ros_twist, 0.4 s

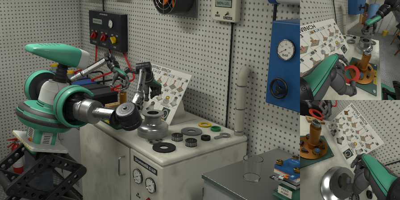R 499 -227 984, 0 -1 -100, 86 50 0, 17, tips 17 24 106, 17 70 107, 6 43 74, -10 40 66, -22 39 59. L 512 100 973, -47 -38 -80, -64 77 1, 35, tips 16 -14 112, 15 -84 118, 7 -45 64, -10 -43 57, -22 -42 52. Base. Camera -666 -1875 1595, 55 78 -29, 82 -58 0

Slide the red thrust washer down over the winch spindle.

right_twist: {linear: {x: 0.000, y: 0.000, z: 0.000}, angular: {x: 0.00, y: 0.00, z: 0.00}}
right_gripper: {position: 0.017}
right_thumb: {thumb_x: 0.000, thumb_y: 0.000, thumb_z: 0.000}
right_index: {index_x: 0.000, index_y: 0.000, index_z: 0.000}
right_middle: {middle_x: 0.000, middle_y: 0.000, middle_z: 0.000}
right_ring: {ring_x: 0.000, ring_y: 0.000, ring_z: 0.000}
right_little: {little_x: 0.000, little_y: 0.000, little_z: 0.000}
left_twist: {linear: {x: -0.056, y: -0.162, z: 0.132}, angular: {x: 0.00, y: -0.02, z: 0.00}}
left_gripper: {position: 0.020}
left_thumb: {thumb_x: 0.000, thumb_y: 0.000, thumb_z: 0.000}
left_index: {index_x: 0.000, index_y: 0.000, index_z: 0.000}
left_middle: {middle_x: 0.000, middle_y: 0.000, middle_z: 0.000}
left_ring: {ring_x: 0.000, ring_y: 0.000, ring_z: 0.000}
left_little: {little_x: 0.000, little_y: 0.000, little_z: 0.000}
cmd_vel: {linear: {x: 0.000, y: 0.000}, angular: {z: 0.000}}
